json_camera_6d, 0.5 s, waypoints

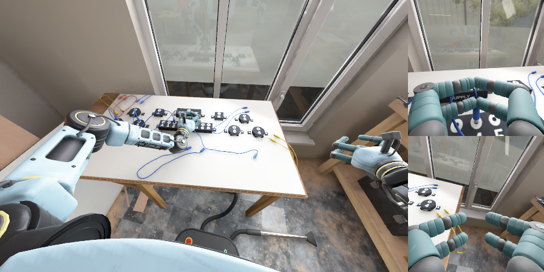R 476 15 449, 19 -47 86, 96 -11 -27, 26, tips 19 -21 109, 19 21 109, -19 21 109, -19 -21 109. L -65 -122 735, 23 -72 65, 97 18 -14, 0, tips 19 2 108, 19 -7 106, -19 -6 108, -19 7 108. Base. Head 12 50. Camera 589, 0 -64 -77
{"right": {"position": [0.476, 0.015, 0.449], "rotation": [-0.221, -0.875, -0.431, 0.956, -0.107, -0.272], "gripper": 0.026, "thumb": [0.019, -0.021, 0.109], "index": [0.019, 0.021, 0.109], "middle": [-0.019, 0.021, 0.109], "ring": [-0.019, -0.021, 0.109]}, "left": {"position": [-0.065, -0.122, 0.735], "rotation": [0.012, -0.670, -0.742, 0.974, 0.176, -0.144], "gripper": 0.000, "thumb": [0.019, 0.002, 0.108], "index": [0.019, -0.007, 0.106], "middle": [-0.019, -0.006, 0.108], "ring": [-0.019, 0.007, 0.108]}, "base": [0.000, 0.000, 0.000], "head": [0.208, 0.881]}

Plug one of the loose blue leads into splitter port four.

{"right": {"position": [0.476, 0.015, 0.449], "rotation": [-0.220, -0.875, -0.430, 0.956, -0.107, -0.272], "gripper": 0.025, "thumb": [0.019, -0.020, 0.109], "index": [0.019, 0.021, 0.109], "middle": [-0.019, 0.021, 0.109], "ring": [-0.019, -0.021, 0.109]}, "left": {"position": [-0.067, -0.113, 0.730], "rotation": [0.013, -0.673, -0.739, 0.974, 0.176, -0.143], "gripper": 0.000, "thumb": [0.019, -0.010, 0.097], "index": [0.019, 0.008, 0.093], "middle": [-0.019, 0.010, 0.091], "ring": [-0.019, -0.009, 0.093]}, "base": [0.000, 0.000, 0.000], "head": [0.208, 0.881]}
